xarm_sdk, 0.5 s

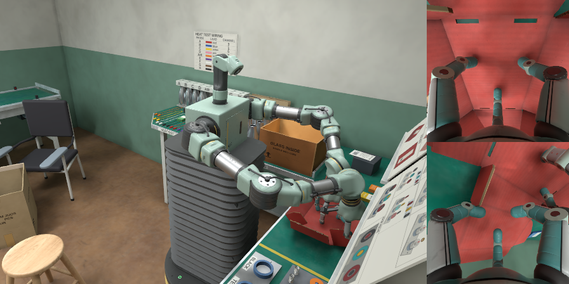R 640 -76 77, 16 31 -94, 4 95 32, 48, tips 0 -31 133, 28 16 133, -28 16 133. L 535 31 17, -1 0 -100, 91 41 -1, 80, tips 0 48 146, 42 -24 146, -41 -24 146. Base. Camera 650 -1070 801, -48 77 -41, 85 53 1
right.set_servo_cartesian([640.2, -76.4, 76.9, 160.9, 8.0, 174.7])
right.set_gripper_position(285)
right.move_thumb(0.0, -31.4, 132.6)
right.move_index(27.8, 16.3, 132.9)
right.move_middle(-27.6, 15.7, 132.8)
left.set_servo_cartesian([534.6, 30.9, 17.2, -179.5, 0.0, 114.4])
left.set_gripper_position(478)
left.move_thumb(0.0, 47.8, 146.5)
left.move_index(41.5, -24.3, 146.4)
left.move_middle(-41.3, -24.2, 146.3)
base.move(0.0, 0.0, 0.0)

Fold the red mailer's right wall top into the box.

right.set_servo_cartesian([568.8, -70.9, 76.1, 162.5, 6.9, 192.7])
right.set_gripper_position(292)
right.move_thumb(0.0, -32.9, 133.3)
right.move_index(27.3, 16.3, 132.3)
right.move_middle(-27.2, 15.6, 132.5)
left.set_servo_cartesian([534.1, 32.4, 0.2, -179.7, -0.1, 114.7])
left.set_gripper_position(506)
left.move_thumb(0.0, 49.0, 146.8)
left.move_index(40.8, -24.7, 147.9)
left.move_middle(-48.3, -23.0, 147.4)
base.move(-0.1, 0.0, 0.0)
